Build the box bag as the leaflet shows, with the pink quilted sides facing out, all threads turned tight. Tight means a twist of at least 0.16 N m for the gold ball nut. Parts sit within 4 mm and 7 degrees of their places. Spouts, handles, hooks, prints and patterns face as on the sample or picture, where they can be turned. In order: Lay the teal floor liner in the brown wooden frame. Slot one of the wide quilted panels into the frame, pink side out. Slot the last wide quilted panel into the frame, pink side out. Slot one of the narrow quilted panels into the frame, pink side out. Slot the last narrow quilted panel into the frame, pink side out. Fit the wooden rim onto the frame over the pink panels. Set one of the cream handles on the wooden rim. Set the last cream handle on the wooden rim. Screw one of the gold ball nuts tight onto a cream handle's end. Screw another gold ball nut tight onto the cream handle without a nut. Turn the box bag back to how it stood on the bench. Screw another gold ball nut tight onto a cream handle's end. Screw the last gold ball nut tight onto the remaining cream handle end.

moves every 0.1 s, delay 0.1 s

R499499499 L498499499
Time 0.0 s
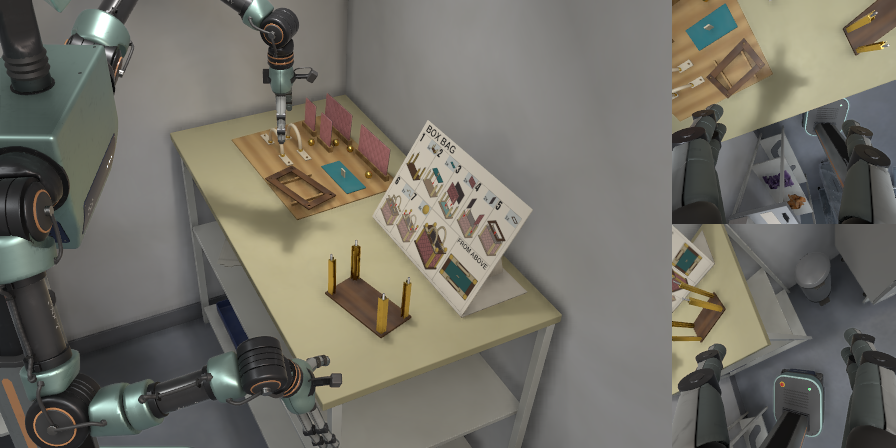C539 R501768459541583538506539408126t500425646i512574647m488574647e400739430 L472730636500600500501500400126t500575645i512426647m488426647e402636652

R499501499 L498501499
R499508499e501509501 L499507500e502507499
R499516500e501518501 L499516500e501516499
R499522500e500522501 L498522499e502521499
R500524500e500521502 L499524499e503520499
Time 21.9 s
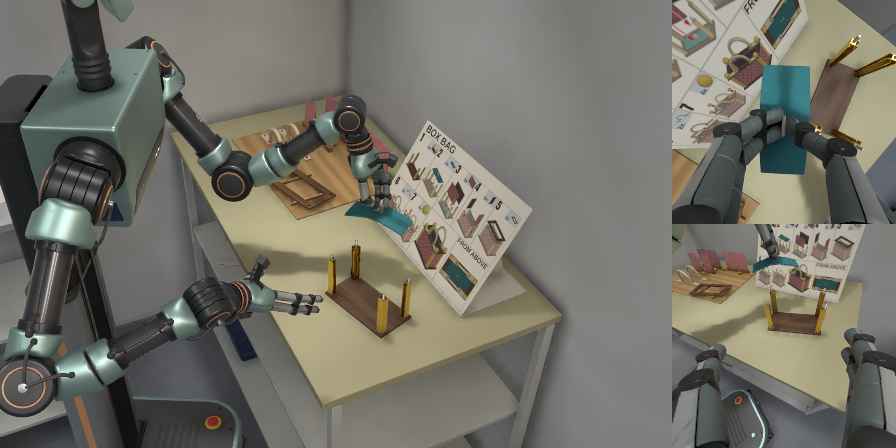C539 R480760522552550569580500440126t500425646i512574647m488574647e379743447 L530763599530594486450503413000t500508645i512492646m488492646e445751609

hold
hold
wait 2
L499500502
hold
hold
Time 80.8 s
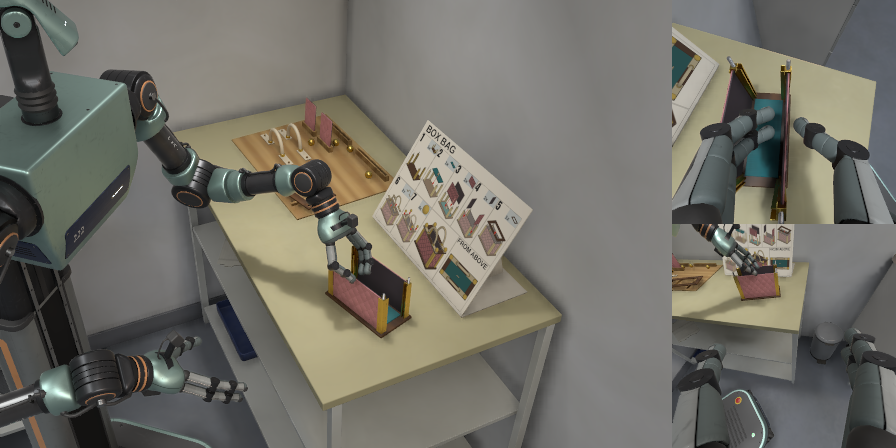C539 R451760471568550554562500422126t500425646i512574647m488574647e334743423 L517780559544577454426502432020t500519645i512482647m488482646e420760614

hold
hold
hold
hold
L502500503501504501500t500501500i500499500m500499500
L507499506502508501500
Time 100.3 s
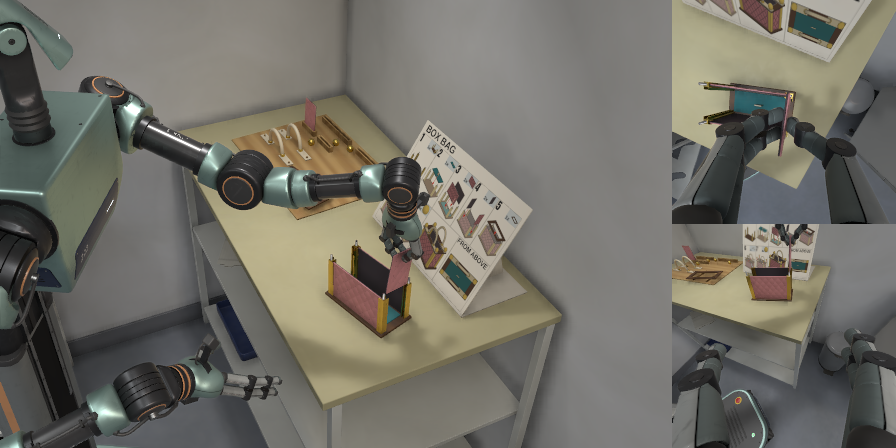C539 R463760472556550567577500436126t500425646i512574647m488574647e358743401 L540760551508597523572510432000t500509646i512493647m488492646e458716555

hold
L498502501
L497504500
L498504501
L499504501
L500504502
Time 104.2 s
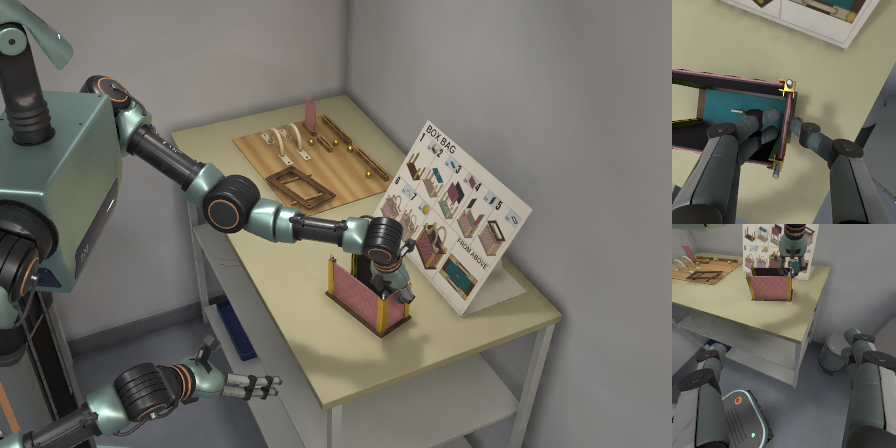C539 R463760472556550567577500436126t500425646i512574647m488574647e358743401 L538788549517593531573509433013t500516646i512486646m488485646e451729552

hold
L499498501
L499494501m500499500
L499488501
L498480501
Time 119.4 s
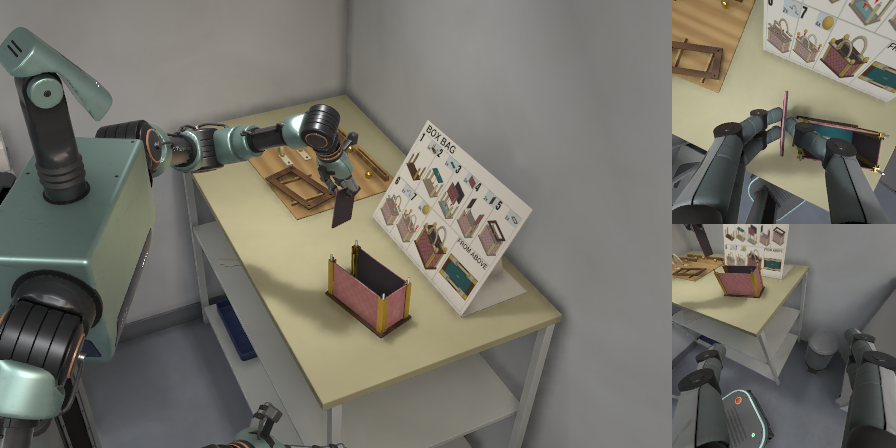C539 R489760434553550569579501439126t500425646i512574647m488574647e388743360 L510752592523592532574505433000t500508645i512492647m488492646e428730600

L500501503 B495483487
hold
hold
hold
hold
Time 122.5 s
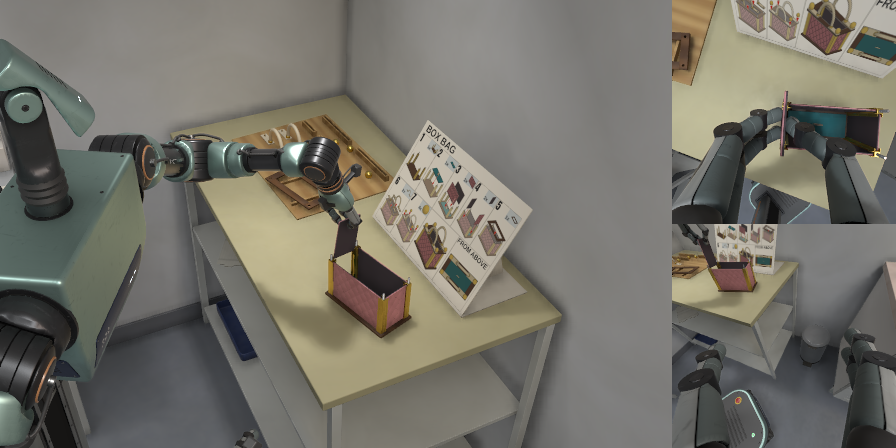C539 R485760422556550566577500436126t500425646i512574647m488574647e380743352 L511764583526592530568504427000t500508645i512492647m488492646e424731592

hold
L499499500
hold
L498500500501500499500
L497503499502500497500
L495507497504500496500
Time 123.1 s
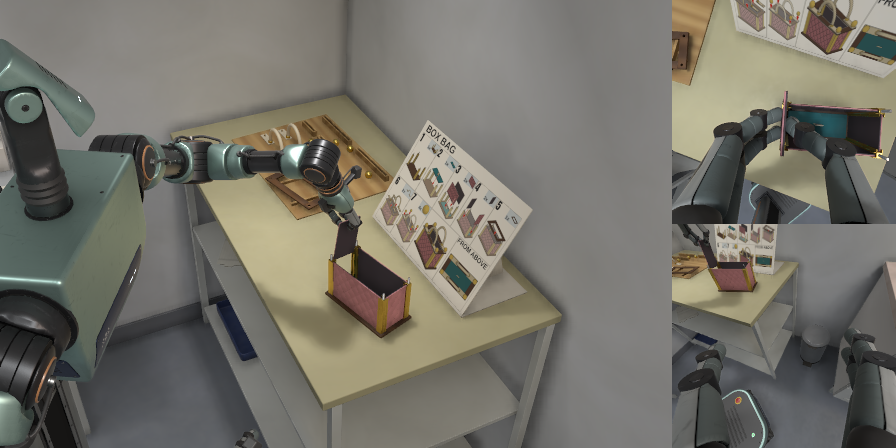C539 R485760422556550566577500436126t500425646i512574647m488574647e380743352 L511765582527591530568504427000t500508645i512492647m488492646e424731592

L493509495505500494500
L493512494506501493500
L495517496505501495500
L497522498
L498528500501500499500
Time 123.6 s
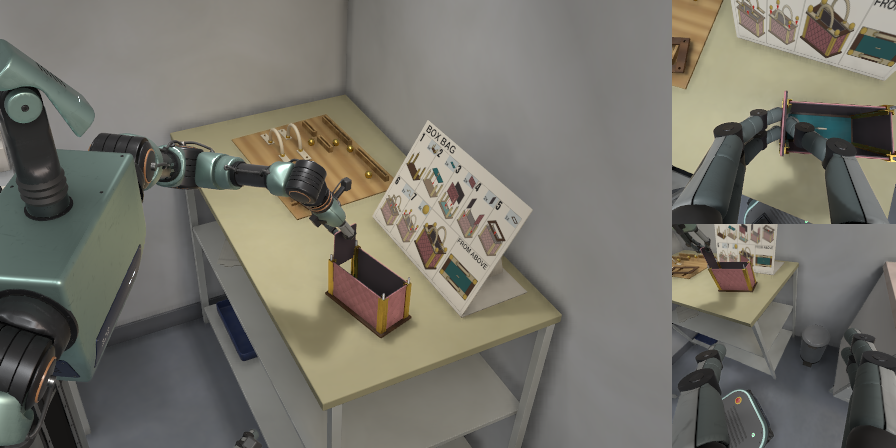C539 R485760422556550566577500436126t500425646i512574647m488574647e380743352 L509773581535586538568504427000t500508645i512492647m488492646e416737589

L499532500
L499527500
L499521499
L499514499
L499510500
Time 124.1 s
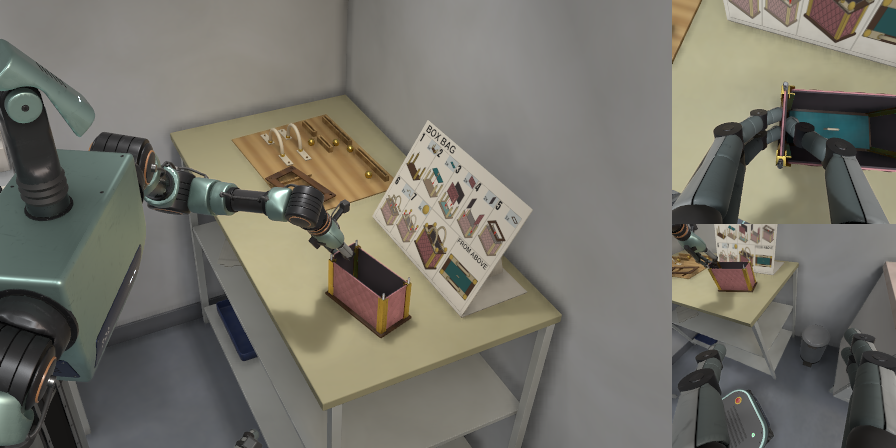C539 R485760422556550566577500436126t500425646i512574647m488574647e380743352 L509786580536585538568504427000t500508645i512492647m488492646e413745582

L499505500
hold
hold
hold
Lt500495498i500506497m500505497
Lt500498499i500502499m500502499
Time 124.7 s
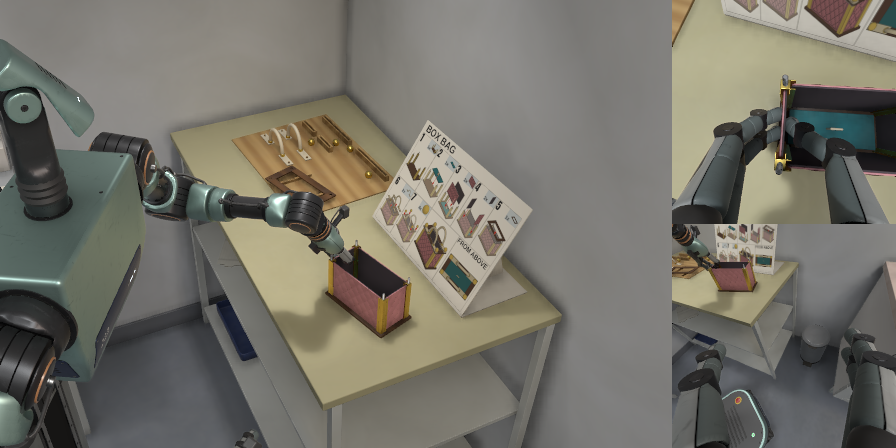C539 R485760422556550566577500436126t500425646i512574647m488574647e380743352 L509788580536585539568504427000t500508645i512492647m488492646e412747581

Lt500501500i500499500m500499500
Lt500502500i500498500m500498500
Lt500504500i500497500m500497500
Lt500504500i500496500m500496500
Lt500509500i500492500m500492500
Lt500507500
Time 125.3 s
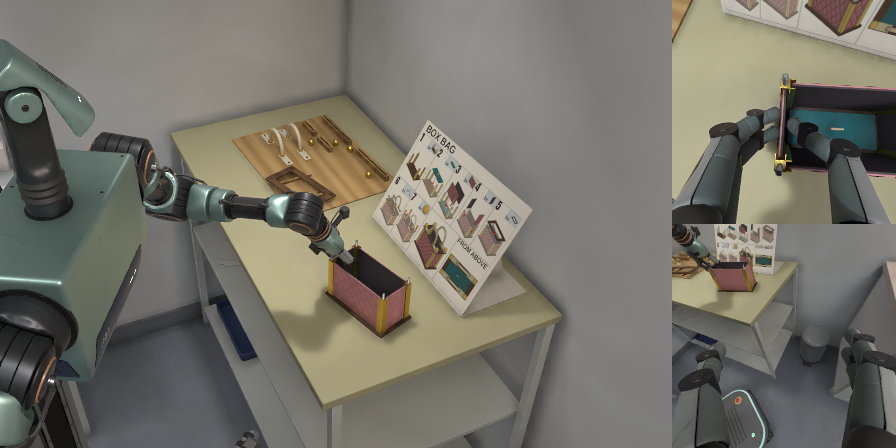C539 R485760422556550566577500436126t500425646i512574647m488574647e380743352 L509789580536585538568504427008t500513645i512488647m488488646e412747581

hold
hold
L499498500
L499494500
L499488500
L499480500
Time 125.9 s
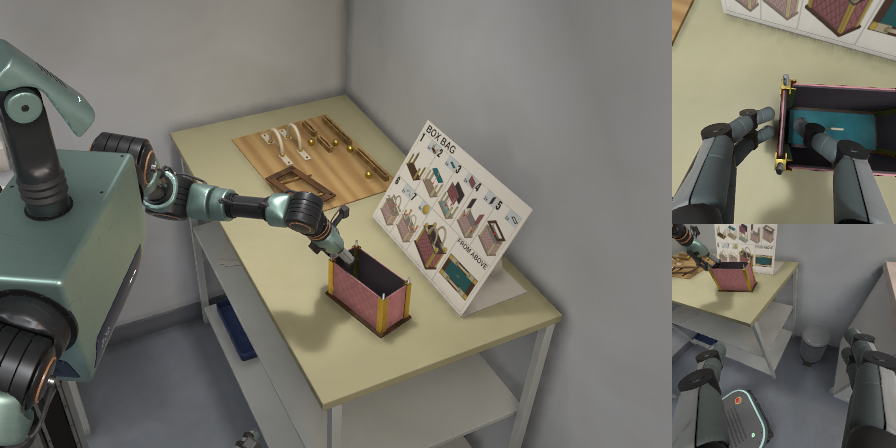C539 R485760422556550566577500436126t500425646i512574647m488574647e380743352 L509787580536585538568504427020t500519645i512482647m488482646e413746582

L499475500
L499478500
L499485500
L499492500
hold
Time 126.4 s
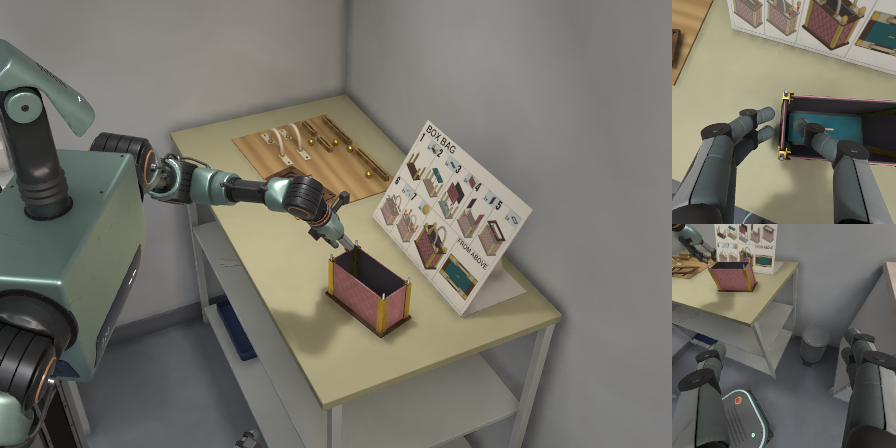C539 R485760422556550566577500436126t500425646i512574647m488574647e380743352 L509778580536585538568504427020t500519645i512482647m488482646e415740587

hold
L503495503500503502500t500504500i500496500m500496500
L507490507499506504500t500513500i500488500m500488500
L514484515498512507500t500520500i500480500m500480500
L521482523498518510500t500525500i500475500m500475500
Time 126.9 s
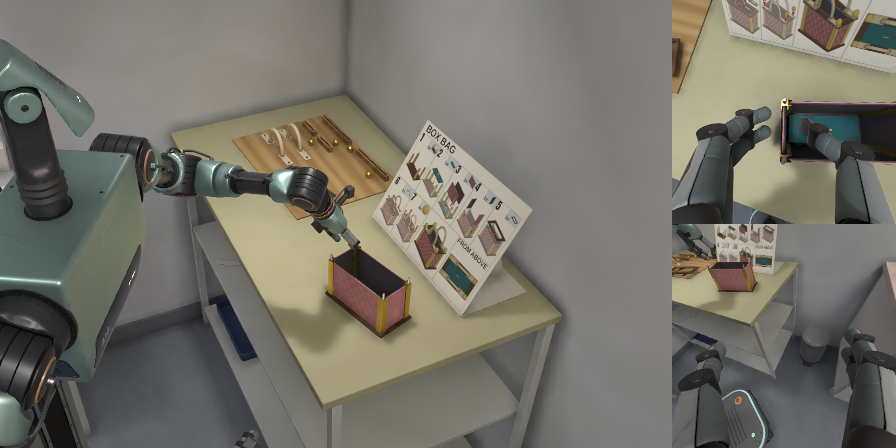C539 R485760422556550566577500436126t500425646i512574647m488574647e380743352 L512774584534588534560507421041t500530646i512472647m488472647e419735591

L525488533498522511500t500527500i500472500m500472500
L526498541497524510500t500527500i500472499m500472500
L522511545496525509500t500520500i500477499m500477500
L516520542496525507500t500514499
L509526538497526506500t500508499
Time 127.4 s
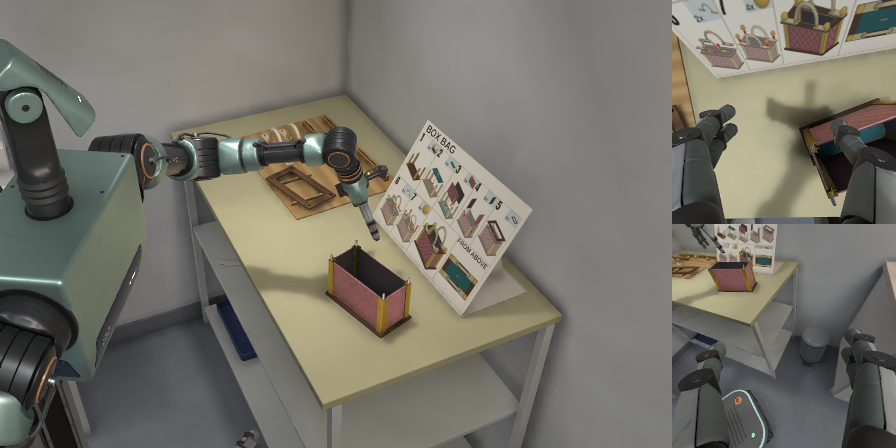C539 R485760422556550566576500436126t500425646i512574647m488574647e380743352 L524775602528595516524509403111t500564646i512436647m488436647e427729593

L503528534498528507500
L496526522499528508500t500501500
L492521512500528509500
L489517503502529509500
L488514497503530509500
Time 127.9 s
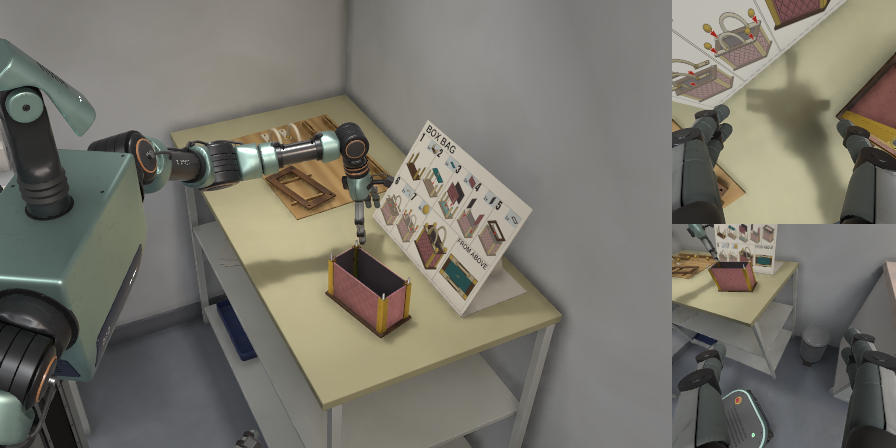C539 R485760423556550566577500436126t500425646i512574647m488574647e380743352 L524788615518598500473505404119t500569646i512433647m488433647e437731587

L488512493503529508500
L491512490503528507500
L493513489502527506500
L496512490502523506500
L497508492501517504500
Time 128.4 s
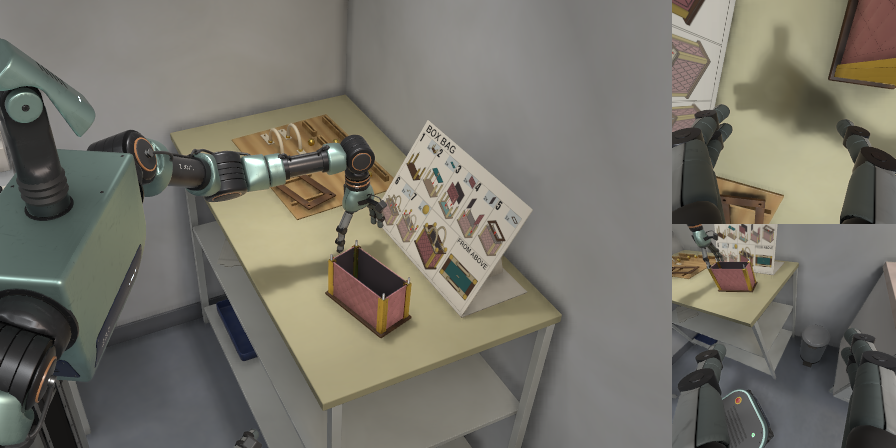C539 R485760422556550566577500436126t500425646i512574647m488574647e380743352 L519796611504600499428502431119t500569646i512433647m488433647e442734583

L498505495501510502500
L498502498501505501500
hold
hold
hold
B499503501
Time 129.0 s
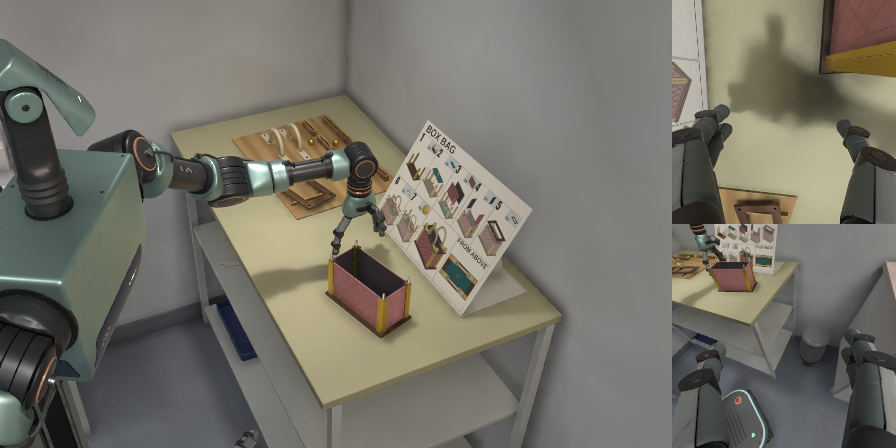C539 R485760422556550566577500436126t500425646i512574647m488574647e380743352 L519798609501600500419501441119t500569646i512433647m488433647e444736580

B495511502
B490522505
B484534507
L496501505499500500500 B479544510
B476551511
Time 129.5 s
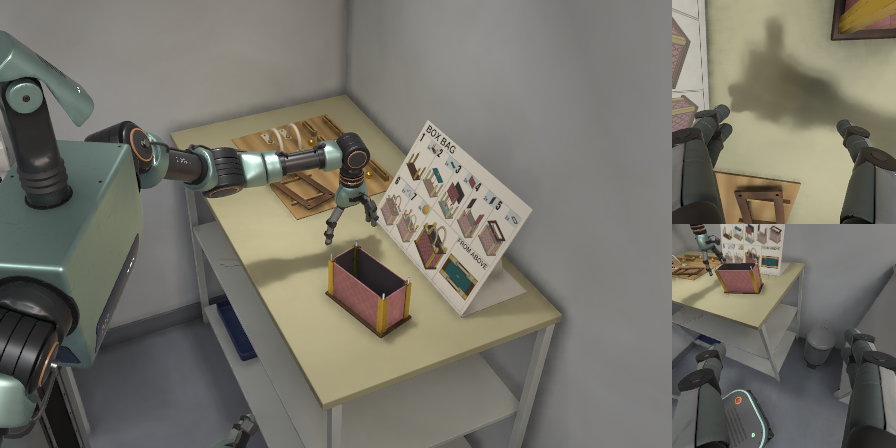C539 R482760434554550568578501437126t500425646i512574647m488574647e378743360 L513798621501600501420501440119t500569646i512433647m488433647e439736590

B474556513
B473558513
B473557513
B475553512
B477549511
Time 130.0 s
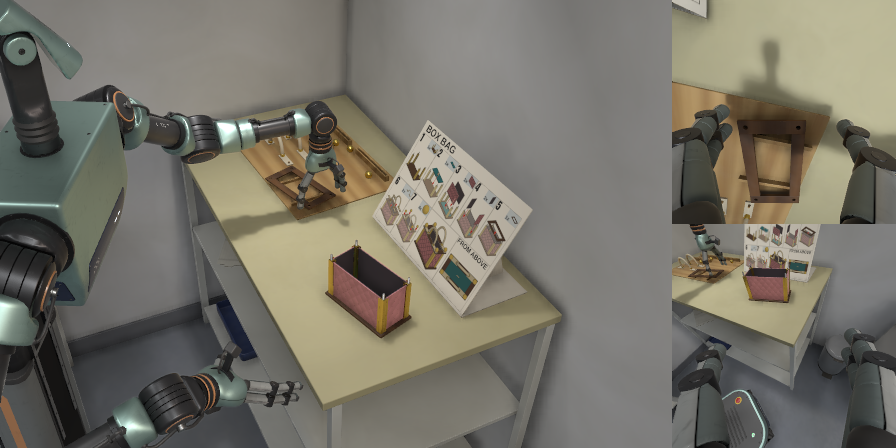C539 R470760475551550570581500441126t500425646i512574647m488574647e370743397 L490798663501600500423500436119t500569646i512433647m488433647e418736629

B481541509
B485532508
B490520505
B496509502
hold
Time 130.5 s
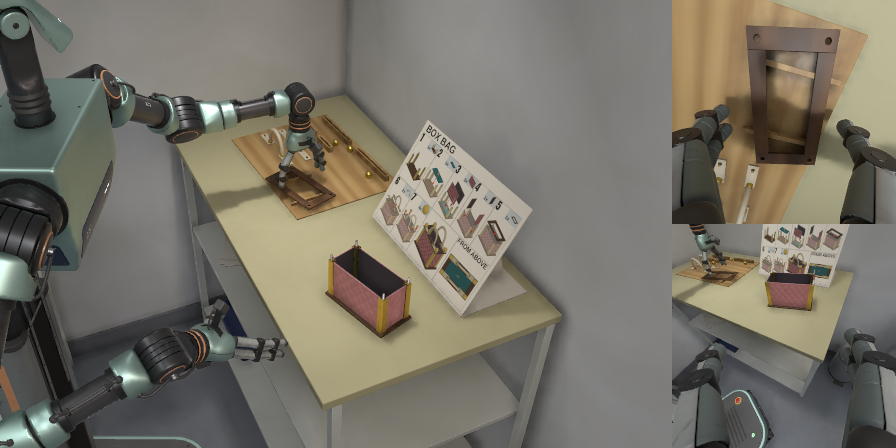C539 R463759493549550571582500443126t500425646i512574647m488574647e366743411 L480799681501600499425500434119t500569646i512433647m488433647e409736645

hold
L500499499
hold
hold
hold
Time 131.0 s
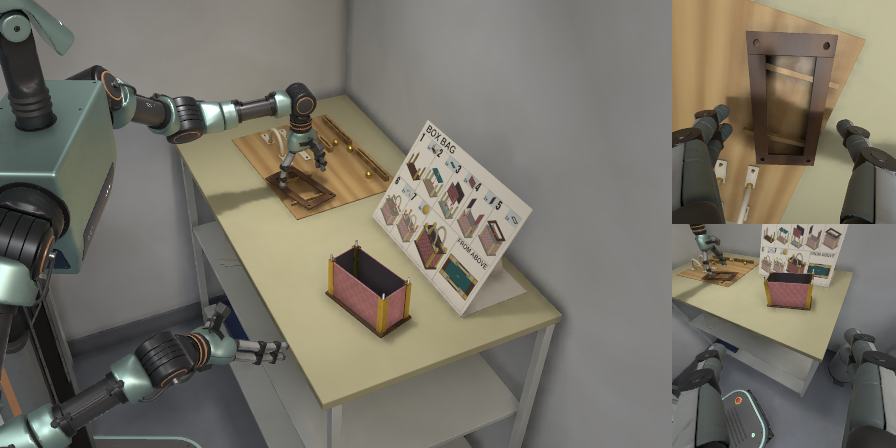C539 R464760491549550571582501443126t500425646i512574647m488574647e366743412 L481798680501600500425500434119t500569646i512433647m488433647e409736645

hold
hold
hold
L497504497
L495510496501499500500
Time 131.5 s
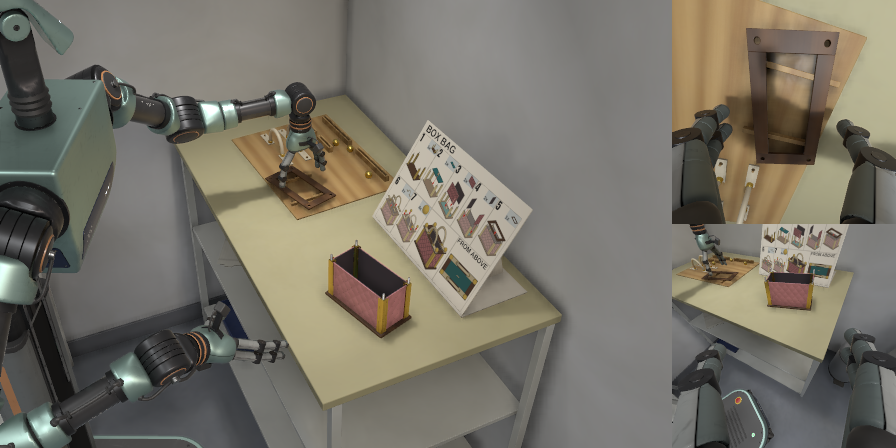C539 R464760492549550571582500443126t500425646i512574647m488574647e366743412 L481798680501600500425501434119t500569646i512433647m488433647e409736645

L495515497
L498517498
L499516499
L499512499
L499506499
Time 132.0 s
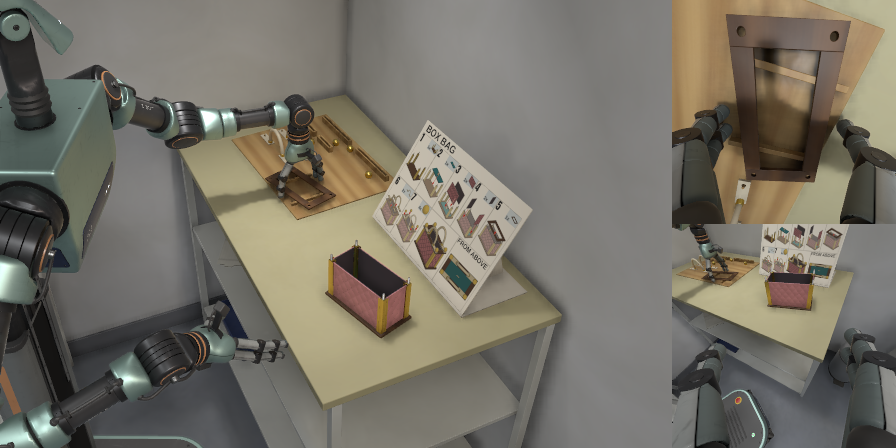C539 R464760492549550571582500443126t500425646i512574647m488574647e366743412 L479808679501600501425501433119t500569646i512433647m488433647e409738643

hold
L499499500
hold
Lt500495500i500504500m500503500
Lt500494500i500505500m500504500
hold
Lt500497500i500504500m500503500
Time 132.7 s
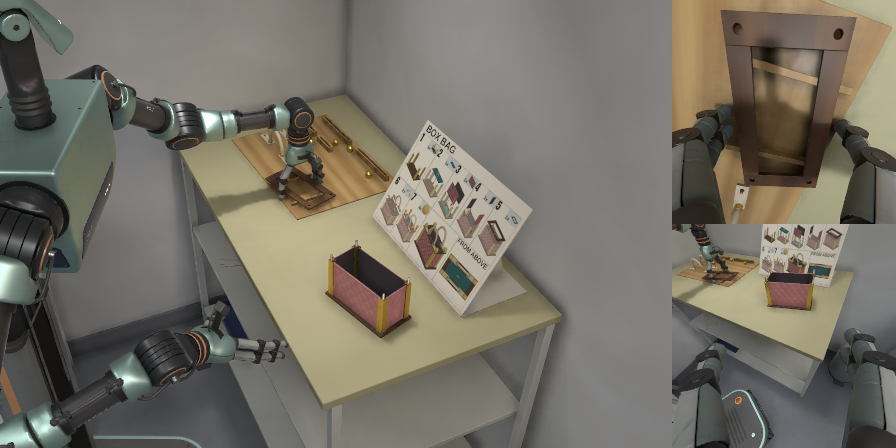C539 R464760492549550571582500443126t500425646i512574647m488574647e366743412 L479808679501600501425501433112t500565646i512436647m488435647e409738642

Lt500503500i500504500m500503500
Li500504500m500503500
Li500505500m500503500
Li500505500m500503500
Li500505500m500504500
Li500505500
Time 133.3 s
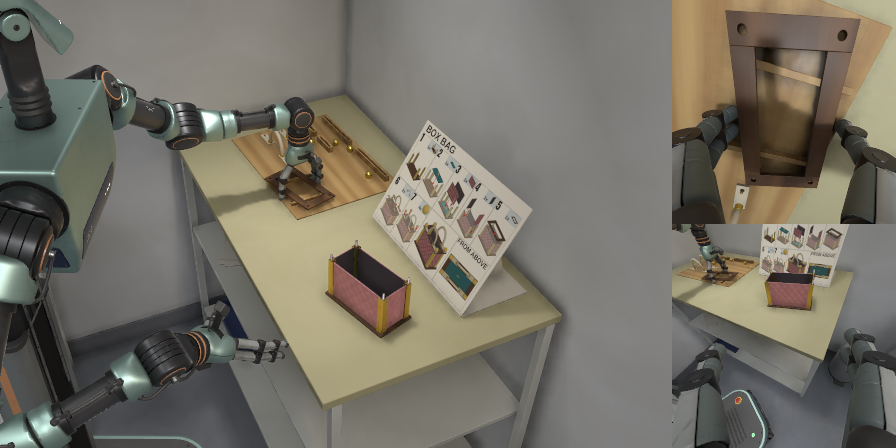C539 R464760492549550571582500443126t500425646i512574647m488574647e366743412 L479808679501600501425501433107t500567646i512444647m488441647e409738642

Li500505500m500504500
Li500505500m500504500
Li500505500m500504500
Li500505500m500504500
Li500505500m500504500
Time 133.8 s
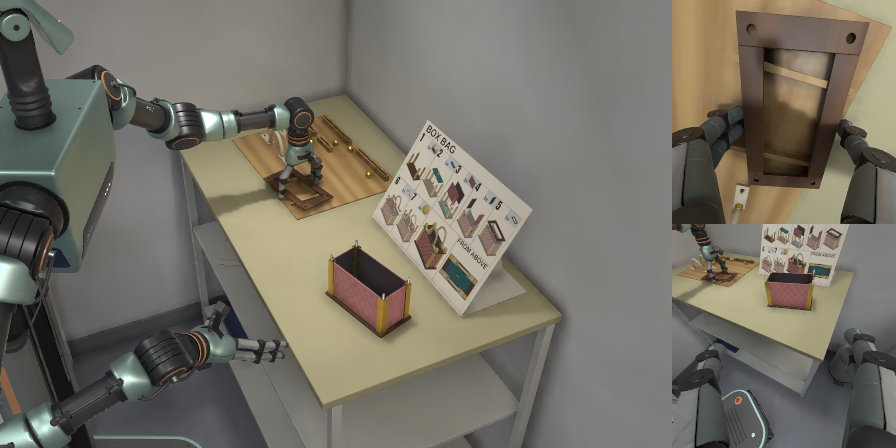C539 R464760492549550571582500443126t500425646i512574647m488574647e366743412 L479808679501600501425501433102t500567645i512450647m488446647e409738642

Li500499500m500504500
Li500499500m500504500
Lm500505500
Lm500505500
Lm500505500
Lt500490501i500503500m500502500
Lt500485501i500506500m500504500
Lt500482501i500509500m500508500
Li500511500m500512500
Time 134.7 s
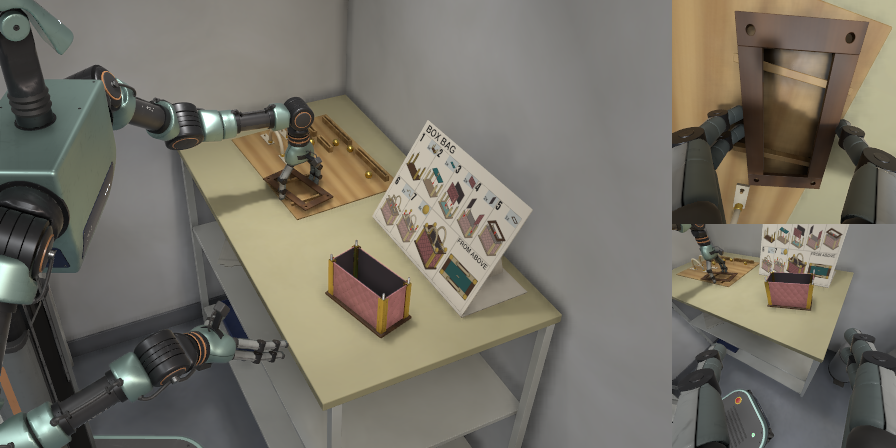C539 R464760492549550571582500443126t500425646i512574647m488574647e366743412 L479808679501600501425501433097t500563645i512450646m488449646e409739642

Li500512500
hold
L499498499
L499494500
L499489500
L499482500
L499478499
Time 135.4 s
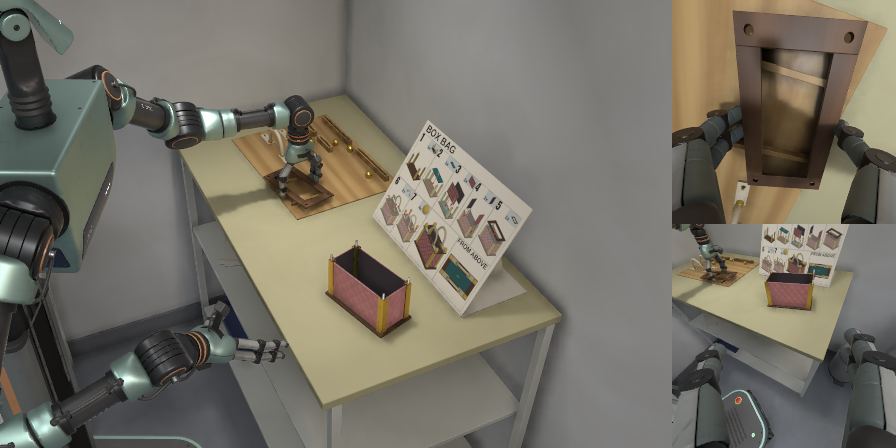C539 R464760492549550571582500443126t500425646i512574647m488574647e366743412 L479806679501600501426501433096t500563645i512450646m488449646e408738643

L499480499
L498485500
L499492500
L499497499
hold
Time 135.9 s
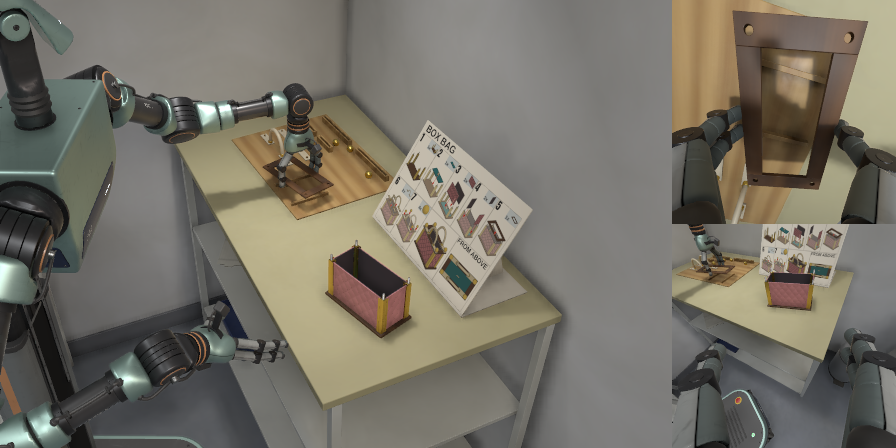C539 R464760492549550571582500443126t500425646i512574647m488574647e366743412 L479798679501600501426501433096t500563645i512450646m488449646e406736646

hold
L502495495
L506491490
L513484481501500500500
L519478472502501500500
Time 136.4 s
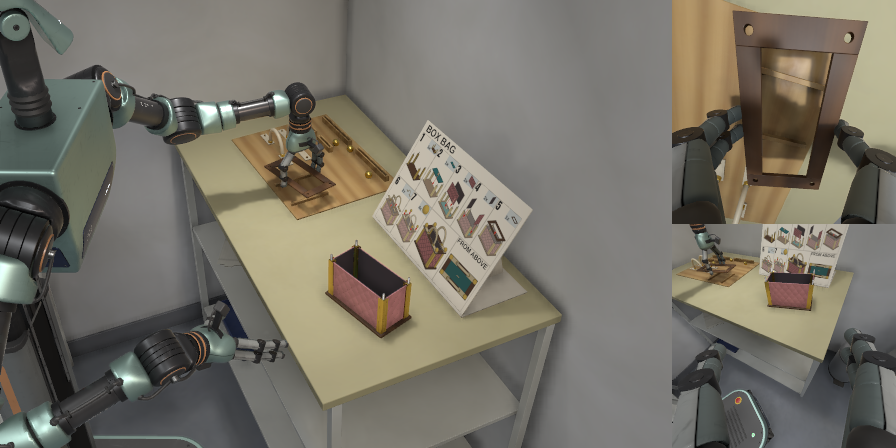C539 R464760492549550571582500443126t500425646i512574647m488574647e366743412 L481796677500600501426501433096t500563645i512450646m488449646e407737645

L524475465502502500500
L527475461501502501500
L528476460501502501500
L529478458500503500500
L528482457499504499500
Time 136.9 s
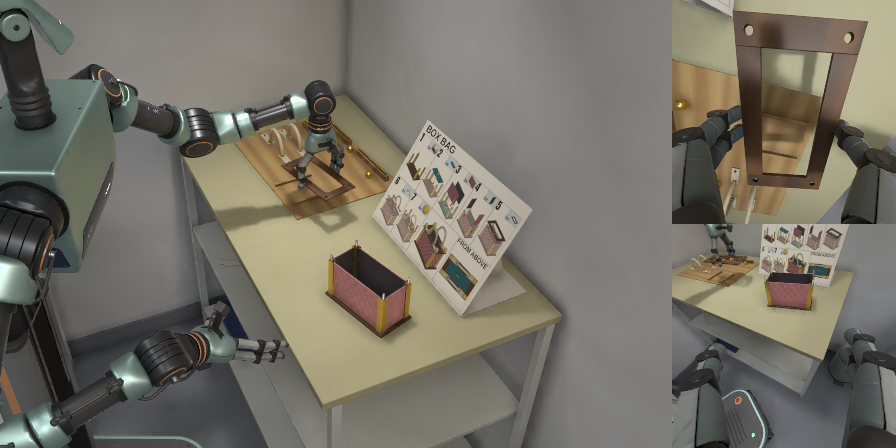C539 R464760492549550571582500443126t500425646i512574647m488574647e366743412 L495784657500600503423502436096t500563645i512450646m488449646e418739635

L528484456499504499500
L527486456500503500500
L526487454499503500500
L524488454499502499500
L523488452
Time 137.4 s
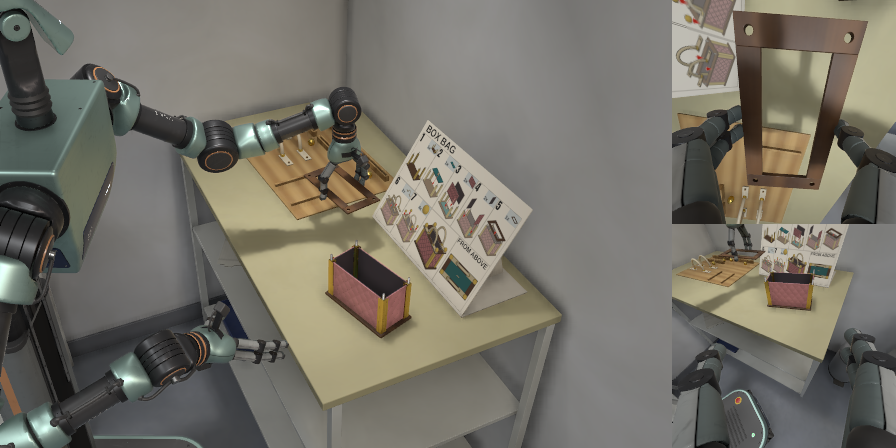C539 R464760492549550571582500443126t500425646i512574647m488574647e366743412 L511776633501600502419502441096t500563645i512450646m488449646e433737619

L519489451500498498500
L517489450500497498500
L514490450501496499500
L512491448501495499500
L510493446500494499500
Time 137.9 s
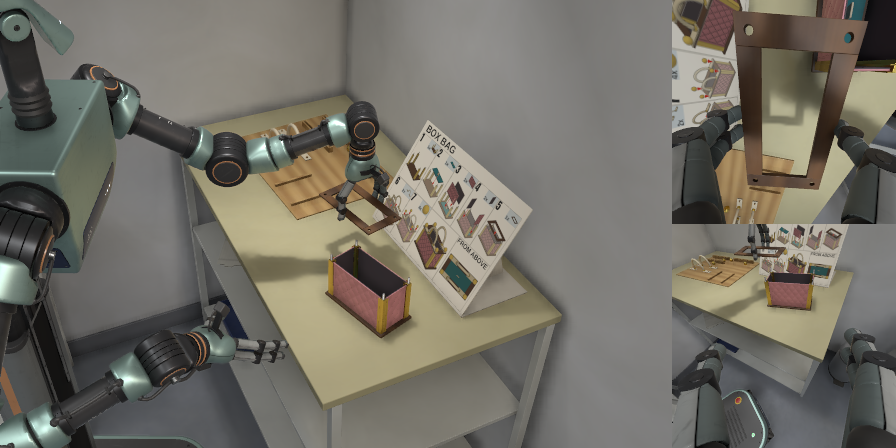C539 R464760492549550571582500443126t500425646i512574647m488574647e366743412 L521771606503600503422504437096t500563645i512450646m488449646e442734601

L507496447500495500500
L505500447500496500500
L503504448500497500500
L502507452
L502508459499500501500
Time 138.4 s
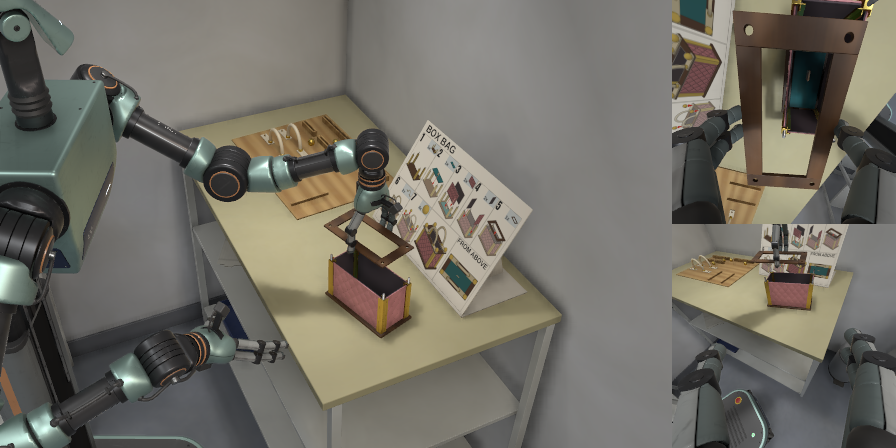C539 R464760491549550571582500443126t500425646i512574647m488574647e366743412 L525771578503600504428504431096t500563645i512450646m488449646e445731582

L501507470498500501500
L500504483
L499502493
hold
hold
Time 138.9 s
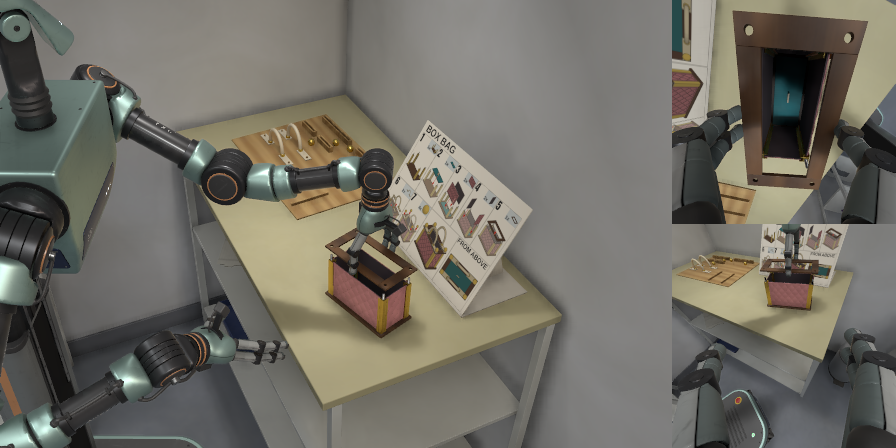C539 R464760491549550571582500443126t500425646i512574647m488574647e366743412 L525774566501600502428502431096t500563645i512450646m488449646e446727574

hold
L499499501
hold
L499501501
L498505502
L498509502
L498510502500501500500
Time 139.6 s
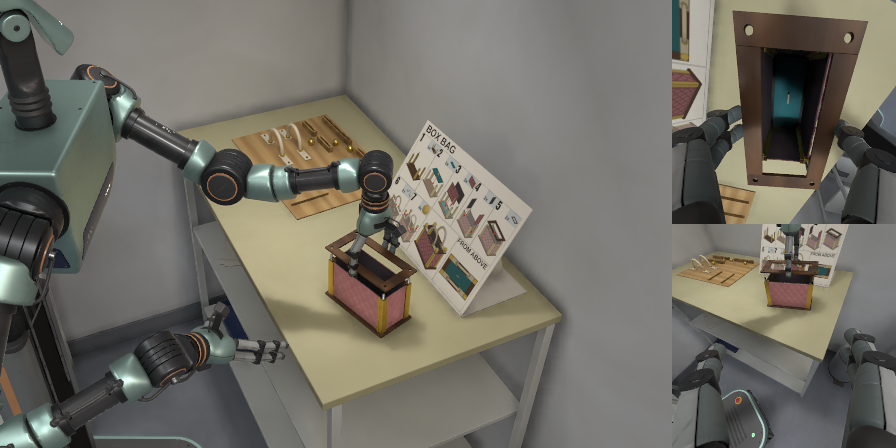C539 R464760491549550571582500443126t500425646i512574647m488574647e366743412 L525777566502600502427502431096t500563645i512450646m488449646e446728575

L498508502
hold
hold
hold
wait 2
L499498502
